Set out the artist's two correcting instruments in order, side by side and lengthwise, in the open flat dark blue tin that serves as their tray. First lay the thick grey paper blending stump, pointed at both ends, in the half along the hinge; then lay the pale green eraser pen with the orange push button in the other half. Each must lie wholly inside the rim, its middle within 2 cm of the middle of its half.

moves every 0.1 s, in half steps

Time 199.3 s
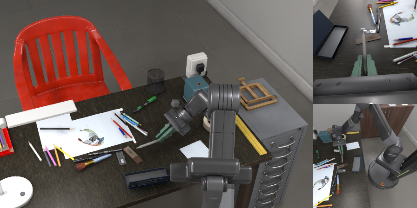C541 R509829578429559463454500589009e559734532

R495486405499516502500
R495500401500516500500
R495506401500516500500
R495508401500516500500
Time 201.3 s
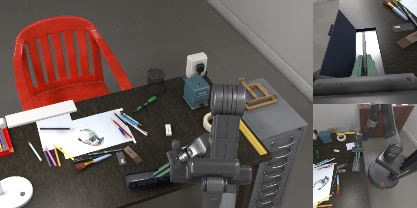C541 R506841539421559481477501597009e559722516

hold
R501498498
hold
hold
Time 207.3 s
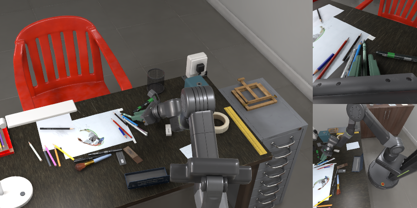C541 R483841626425556535543500590017e540745541

R503498497
hold
hold
hold
hold
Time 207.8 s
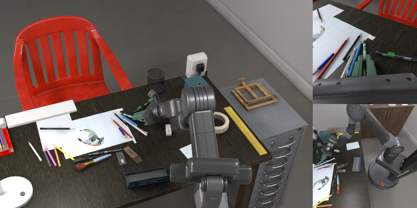C541 R483841625425556536543500590007e540745541

R501486498
R501470498
R503448490
R504436478500496500500
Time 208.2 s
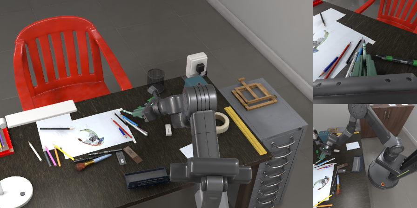C541 R483833624425556535543500590007e541742538

R509444444500486500500
R516466415500478500500
R520486398500476500500
R522498392500474500500
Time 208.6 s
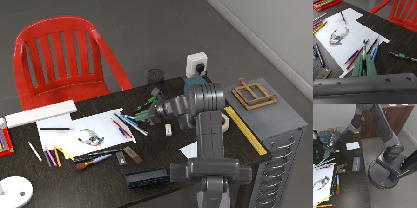C541 R487827607421556524529499596007e545732529

R521502389500474500500
R523504390500474500500
R523504388500472500500
R521504388498472499500
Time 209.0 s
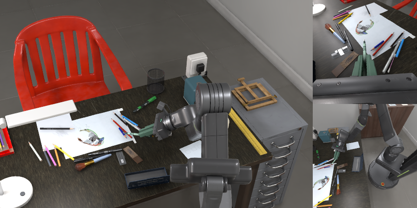C541 R491828583418556509510499599007e549726522

R523504390498474499500
R523504390500474500500
R523504388499472502500
R523504390498472499500
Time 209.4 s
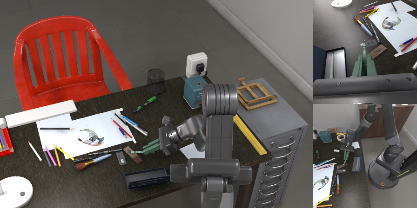C541 R496829560417556493491499600007e552722515

R522504400498476499500
R519502416500480500500
R513502437500484500500
R509502459500488500500
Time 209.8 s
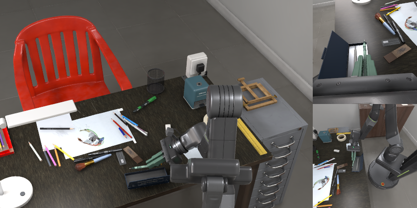C541 R499830544419556482478499598007e555719510

R506502479
hold
hold
hold
R500510500
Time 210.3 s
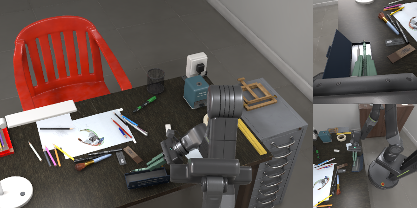C541 R500830543420556481477499597007e555718510

R500522500
R501534498498500499500
R501540498
R500536500
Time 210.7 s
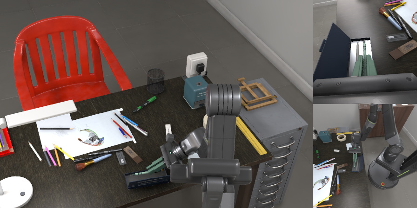C541 R500837543420556480477500597007e555722516

R501524498500500500510
R501512498500500500505
hold
hold
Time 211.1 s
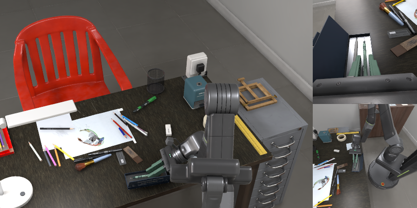C541 R500841543420556480477501597017e554724520

hold
hold
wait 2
R501488498
R502472499502500501504
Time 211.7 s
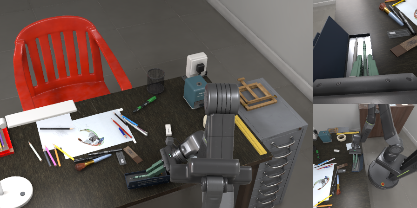C541 R500840543420556480477501597012e554724519

R504454499
R510438501500500500528
R526428503
R543426508500500500525
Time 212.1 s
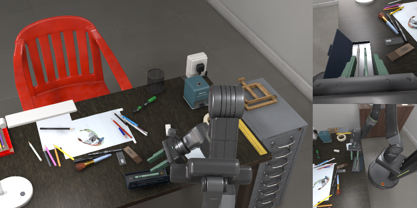C541 R502828544420556481477500597040e557717508

R549432510
R545444509499500502509
R535460508
R524476505
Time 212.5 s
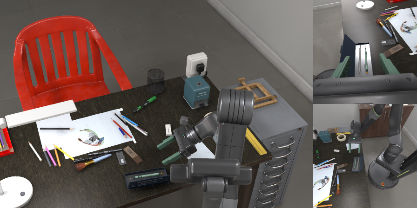C541 R512816546419556481477500597070e561713499

R510488501
hold
hold
hold
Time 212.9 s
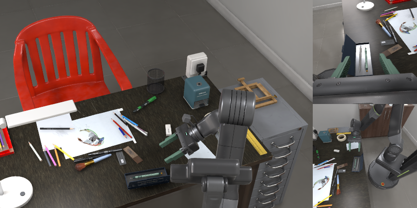C541 R513814546419556481477500597070e561713498

hold
hold
hold
hold
